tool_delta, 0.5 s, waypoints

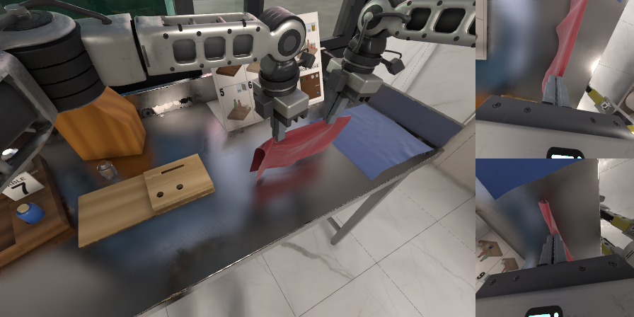R 226 319 413, -14 99 -7, 31 -3 -95, 2. L 92 319 354, 15 99 5, 50 -3 -86, 2. Base. Head 0 49. Camera 472, 0 75 66, 100 0 0

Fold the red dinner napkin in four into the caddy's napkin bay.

R469514465495497542499 L484500457494501471498 B500500500 E501500
